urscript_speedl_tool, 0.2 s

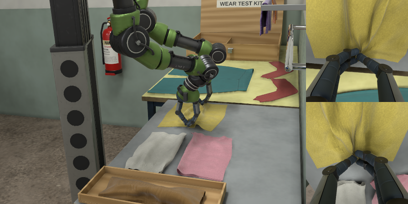R 112 583 1379, 0 100 0, 95 0 -32, 0, tips 0 -8 145, 12 4 146, -12 4 146. L 195 584 1614, 1 100 1, -95 0 32, 0, tips 0 8 143, 12 -4 146, -12 -4 146. Base. Camera 1405, -2 34 94, 100 5 0

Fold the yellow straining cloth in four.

speedl(in_tool([-0.001, 0.011, -0.101, -0.17, 0.02, 0.00]), a=5) # right
rq_move(255) # right
set_thumb([0.000, 0.000, 0.000]) # right
set_index([0.000, 0.000, 0.000]) # right
set_middle([0.000, 0.000, 0.000]) # right
speedl(in_tool([0.000, -0.011, -0.106, 0.10, 0.01, 0.01]), a=5) # left
rq_move(255) # left
set_thumb([0.000, 0.005, 0.001]) # left
set_index([0.000, 0.000, 0.000]) # left
set_middle([0.000, 0.000, 0.000]) # left
set_base([0.000, 0.000, 0.00])
